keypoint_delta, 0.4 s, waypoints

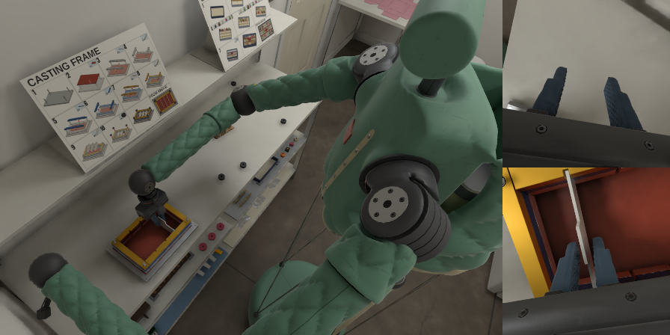R -214 1156 642, 21 97 -14, -56 1 -83, 17. L -410 1092 330, 1 100 0, -94 1 34, 46. Base. Camera 2027, 9 78 62, 99 -12 0

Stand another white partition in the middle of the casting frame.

R503463506506500508492501493 L500500500 B500500500
